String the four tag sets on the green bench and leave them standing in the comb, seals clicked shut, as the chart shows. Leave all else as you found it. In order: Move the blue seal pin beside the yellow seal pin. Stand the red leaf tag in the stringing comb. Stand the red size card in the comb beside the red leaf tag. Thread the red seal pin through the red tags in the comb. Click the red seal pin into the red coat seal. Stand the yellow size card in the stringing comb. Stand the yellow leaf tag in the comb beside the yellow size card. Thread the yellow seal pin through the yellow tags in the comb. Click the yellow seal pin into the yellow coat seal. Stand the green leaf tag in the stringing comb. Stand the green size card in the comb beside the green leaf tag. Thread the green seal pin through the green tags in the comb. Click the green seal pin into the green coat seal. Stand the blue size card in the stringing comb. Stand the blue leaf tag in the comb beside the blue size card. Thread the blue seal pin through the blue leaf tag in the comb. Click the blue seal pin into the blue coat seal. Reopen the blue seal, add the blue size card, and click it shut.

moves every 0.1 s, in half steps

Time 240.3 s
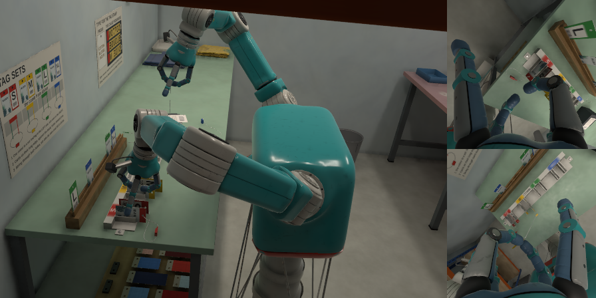C528 R470600533466594499594534495000t500495611i576500622m500506611r419500620e511568600 L456652473480596518402479504013t500513611i593500611m500487611r407500611e499585401

R523500462496498500500
R527498452496498500500
R532498443496498500500
R537498434496498502500
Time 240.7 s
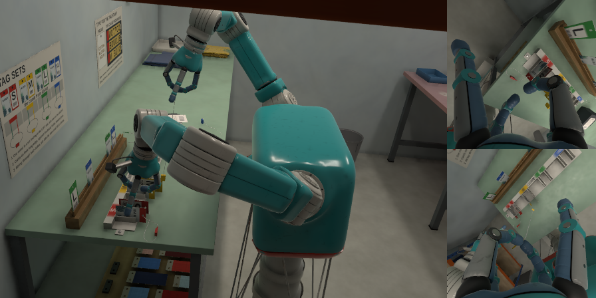C528 R476600523466594496594534495000t500495611i576500622m500506611r418500620e511566594 L456652473480596518402479504013t500513611i593500611m500487611r407500611e499585401

R541496428494498502500
R543496427494498500500
R541498428
R538496432496500500500e514486446
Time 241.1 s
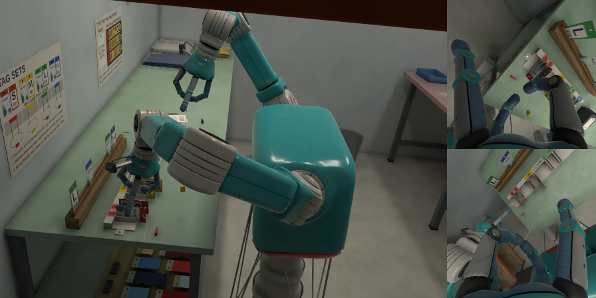C528 R485600507466594492594534495000t500495611i576500622m500506611r418500620e512563582 L456652473480596518402479504013t500513611i593500611m500487611r407500611e499585401

R535496440494498500500
R531496450494498502500
R524500459496498500500
R518502466496498500500
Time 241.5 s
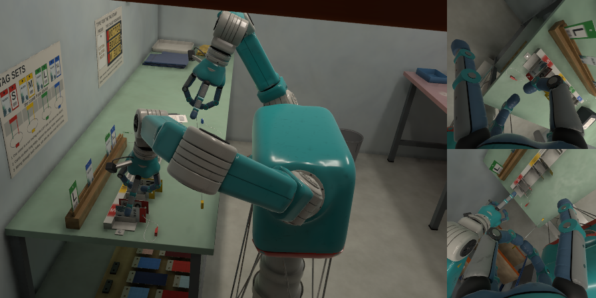C528 R491600496465593489594534495000t500495611i576500622m500506611r418500620e514562573 L456652473480596518402479504013t500513611i593500611m500487611r407500611e499585401

R514504477494498500500
R510506487
R507506495496500500500
R503504497
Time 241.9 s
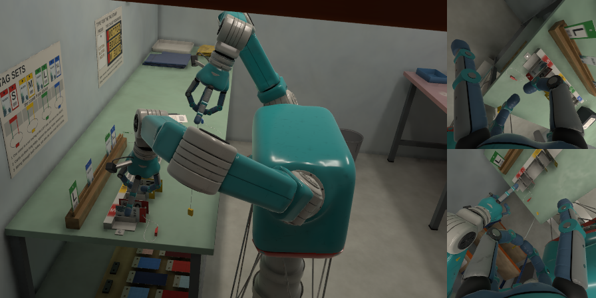C528 R494602492466593485594534495000t500495611i576500622m500506611r418500619e514562571 L456652473480596518402479504013t500513611i593500611m500487611r407500611e499585401

hold
hold
hold
hold
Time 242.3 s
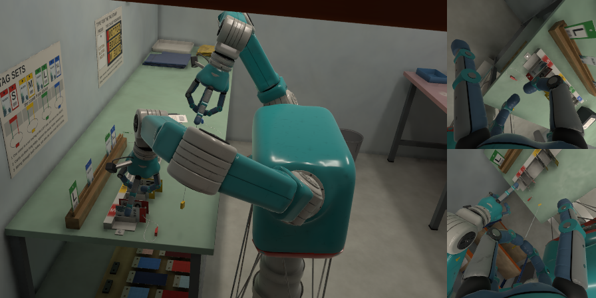C528 R494602491466593484594534495000t500495611i576500622m500506611r418500619e514562571 L456652473480596518402479504013t500513611i593500611m500487611r407500611e499585401

hold
hold
hold
hold
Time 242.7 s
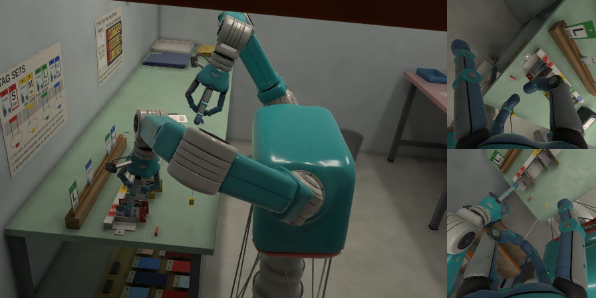C528 R494602491466593484594534495000t500495611i576500622m500506611r418500619e514562571 L456652473480596518402479504013t500513611i593500611m500487611r407500611e499585401

hold
hold
hold
hold
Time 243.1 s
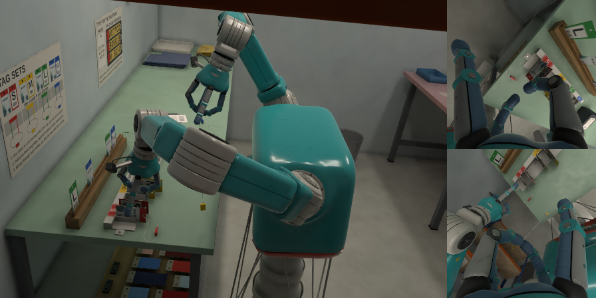C528 R494602491466593484594534495000t500495611i576500622m500506611r418500619e514562571 L456652473480596518402479504013t500513611i593500611m500487611r407500611e499585401

hold
hold
hold
hold
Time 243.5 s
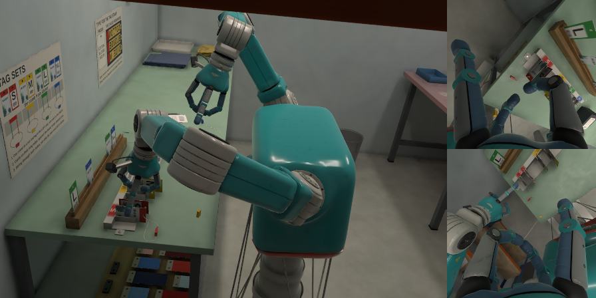C528 R494602491466593484594534495000t500495611i576500622m500506611r418500619e514562571 L456652473480596518402479504013t500513611i593500611m500487611r407500611e499585401

hold
hold
hold
hold
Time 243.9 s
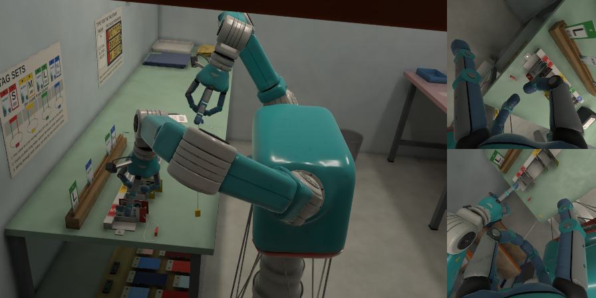C528 R494602491466593484594534495000t500495611i576500622m500506611r417500619e514562571 L456652473480596518402479504013t500513611i593500611m500487611r407500611e499585401

hold
hold
hold
hold
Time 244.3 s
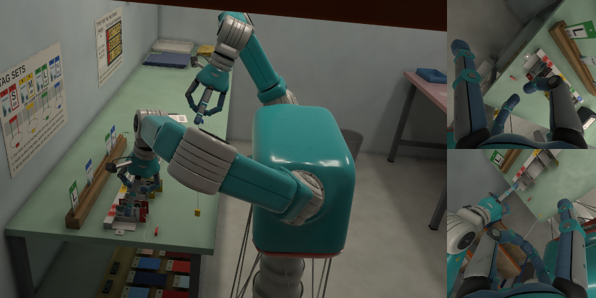C528 R494602491466593484594534495000t500495611i576500622m500506611r417500619e514562571 L456652473480596518402479504013t500513611i593500611m500487611r407500611e499585401

hold
hold
hold
hold
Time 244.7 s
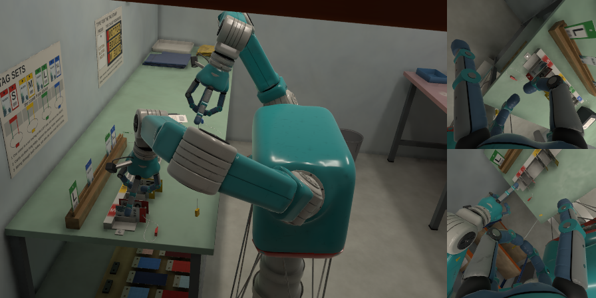C528 R494602491466593484594534495000t500495611i576500622m500506611r417500619e514562571 L456652473480596518402479504013t500513611i593500611m500487611r407500611e499585401

hold
hold
hold
hold
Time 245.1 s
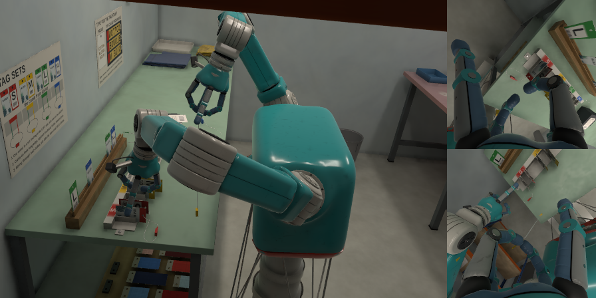C528 R494602491466593484594534495000t500495611i576500622m500506611r417500619e514562571 L456652473480596518402479504013t500513611i593500611m500487611r407500611e499585401

hold
hold
hold
hold
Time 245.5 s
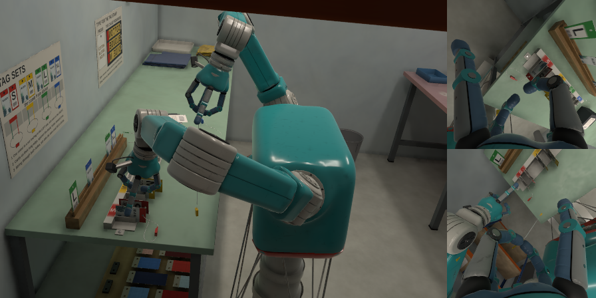C528 R494602491466593484594534495000t500495611i576500622m500506611r417500619e514562571 L456652473480596518402479504013t500513611i593500611m500487611r407500611e499585401

hold
hold
hold
hold
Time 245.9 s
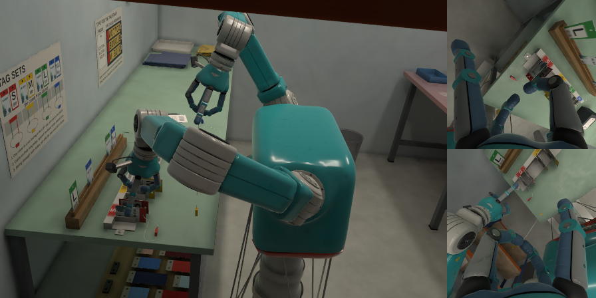C528 R494602491466593484594534495000t500495611i576500622m500506611r417500619e514562571 L456652473480596518402479504013t500513611i593500611m500487611r407500611e499585401

hold
hold
hold
hold
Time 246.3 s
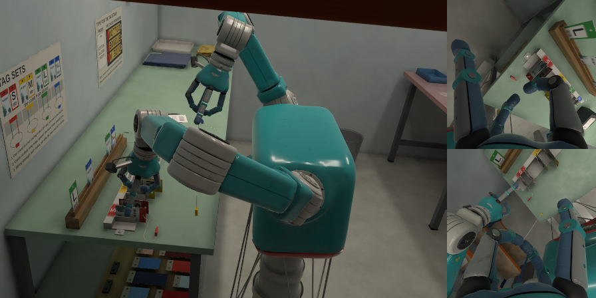C528 R494602491466593484594534495000t500495611i576500622m500506611r417500619e514562571 L456652473480596518402479504013t500513611i593500611m500487611r407500611e499585401

R501522502
R501548502
R501572502
R502584504
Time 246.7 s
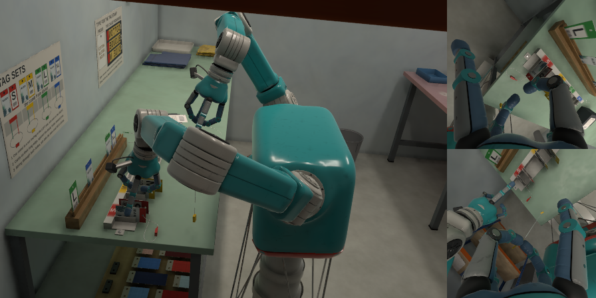C528 R493610492466593484594534494000t500495611i576500622m500506611r417500619e512564572 L456652473480596518402479504013t500513611i593500611m500487611r407500611e499585401

R496580517
R486568534500498500500
R475546554t500507494i499500500m500491494
R468524568502500499500
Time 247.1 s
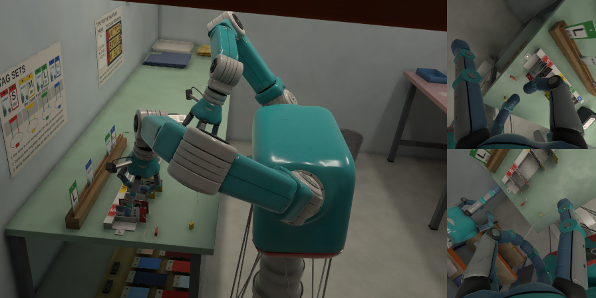C528 R490628499466593484594534495000t500495611i576500622m500506611r417500619e506568579 L456652473480596518402479504013t500513611i593500611m500487611r407500611e499585401

R466514573
R466514573502498499500e496516569
R466514573
R466514573504500498500
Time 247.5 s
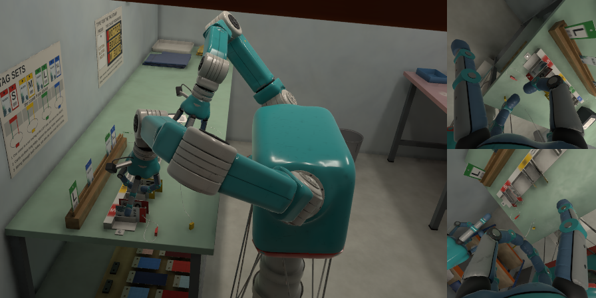C528 R482631515467593485594533496000t500495611i575500622m500506611r417500619e505571594 L456652473480596518402479504013t500513611i593500611m500487611r407500611e499586401

R469512565
R473510555502500499500
R476508551502498499500
R476508551
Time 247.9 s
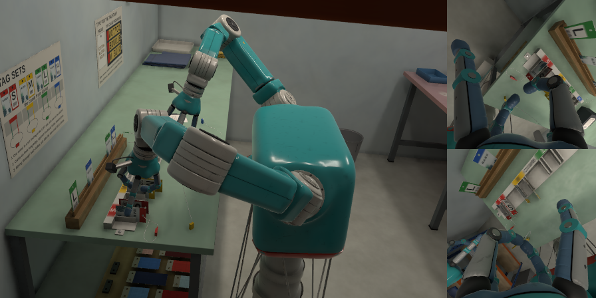C528 R475634528467594486595532497000t500495611i575500622m500506611r417500619e505576606 L456652473480596518402479504013t500513611i593500611m500487611r407500611e499585401

R476510551
R476510551502500499500
R476510551
R477508549502500499500e511516537
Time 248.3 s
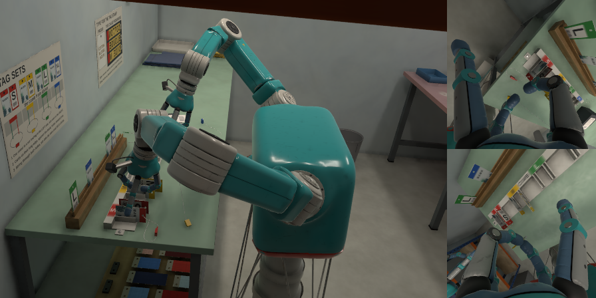C528 R469637540468594487595532498000t500495611i575500622m500506611r417500619e507581616 L456652473480596518402479504013t500513611i593500611m500487611r407500611e499585401

R481506538e512510528
R488508527502498499500e506510519
R499530518505496496500e495514509
R509558511508494492500e485518500
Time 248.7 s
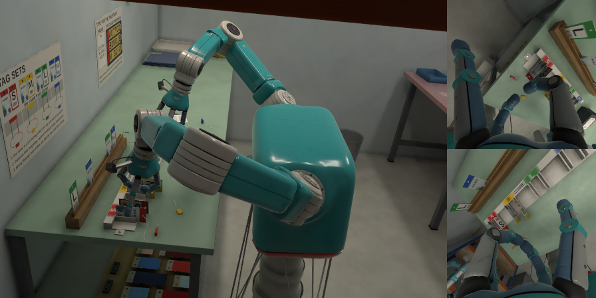C528 R466641546470595488595530500000t500495611i575500622m500506611r417500619e508584620 L456652473480596518402479504013t500513611i593500611m500487611r407500611e499585401

R518588506511492491500e473524492
R519608505512492488500e461532484
R505618502511492489500e451542477
R488620498508494492500
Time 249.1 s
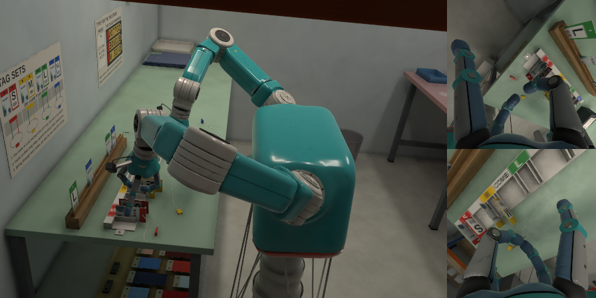C528 R468664548478597495597522508000t500495611i575500622m500506611r417500619e500591617 L456652473480596518402479504013t500513611i593500611m500487611r407500611e499585401

R482616494507496495500
R481606491507496497500
R485576491506496498500
R492542491
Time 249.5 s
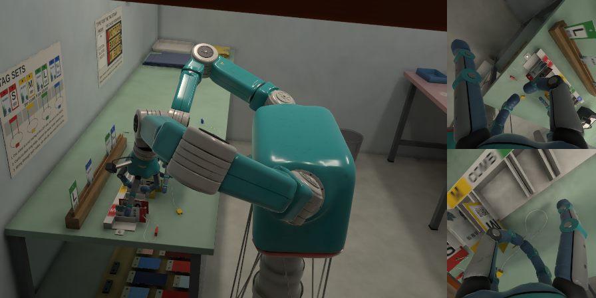C528 R464687546482598499598518512000t500495612i575500622m500506611r417500619e489603610 L456652473480596518402479504013t500513611i593500611m500487611r407500611e499585401

R498518494500500500500
hold
hold
hold
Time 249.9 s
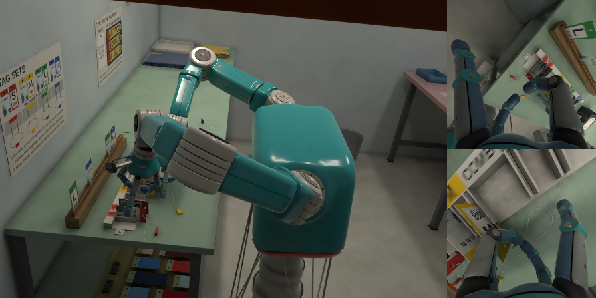C528 R464690545482598499598518512000t500495612i575500622m500506611r417500619e488605609 L456652473480596518402479504013t500513611i593500611m500487611r407500611e499585401

R497496499t500510491i501500500m500488491
R493496499t500511490m500485489
R490496498
R492498497i499500500m500485488e499494492
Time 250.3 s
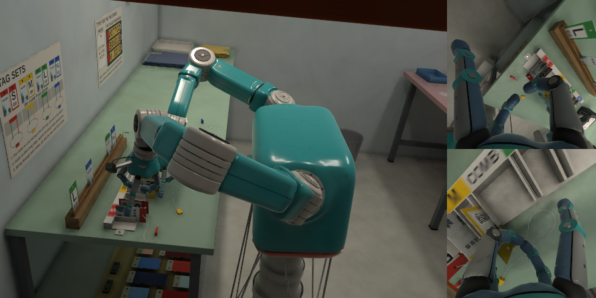C528 R462690545482598499598518512000t500494612i576500622m500506611r417500619e488605608 L456652473480596518402479504013t500513611i593500611m500487611r407500611e499585401

R493498499t500512489e499496492
R493496499
R497496499
R502498495
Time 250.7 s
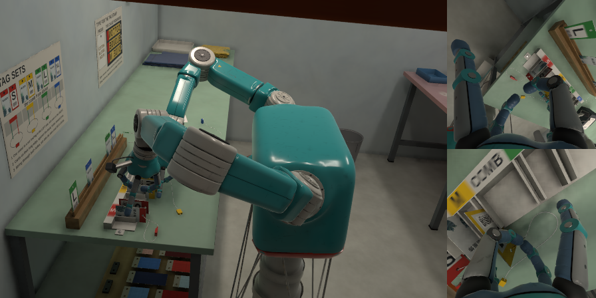C528 R461690544482598499598518512000t500495612i575500622m500506611r417500619e488605607 L456652473480596518402479504013t500513611i593500611m500487611r407500611e499585401

R504498490
R502496490
R502496490
R503496492
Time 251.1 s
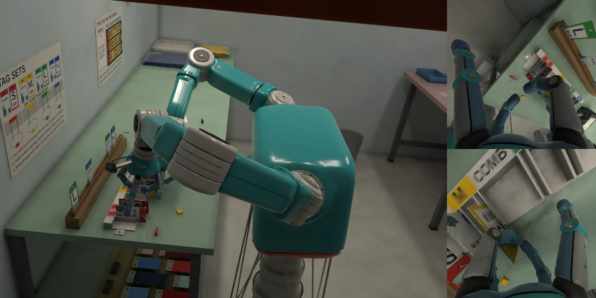C528 R461690542482598499598518512000t500495612i575500622m500506611r417500619e487605605 L456652473480596518402479504013t500513611i593500611m500487611r407500611e499585401

R501498493
R502498495500502500500
R502498495500506500500
R503496492498514501500
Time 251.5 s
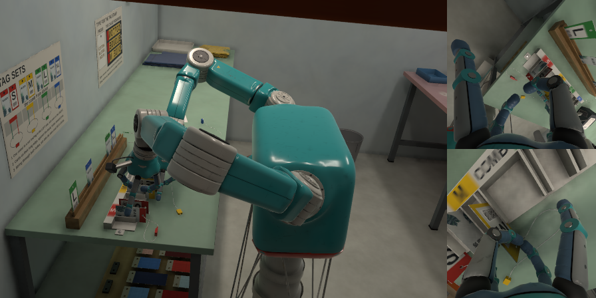C528 R461690541482598499598518510000t500495612i575500622m500506611r417500619e486605604 L456652473480596518402479504013t500513611i593500611m500487611r407500611e499585401

R505496491496520500500
R502498499500498500500
hold
hold
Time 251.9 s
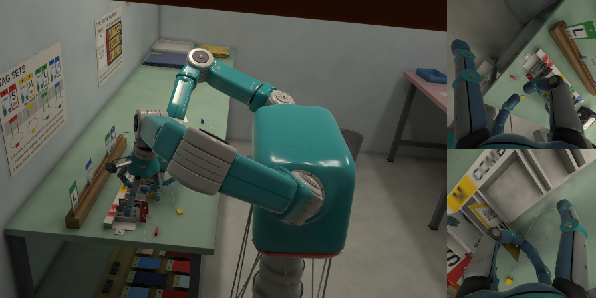C528 R461690541482598499598518507000t500495612i575500622m500506611r417500619e486605604 L456652473480596518402479504013t500513611i593500611m500487611r407500611e499585401

hold
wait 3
R500496500500496500500
R501496502500492500500
R503496501500498500500
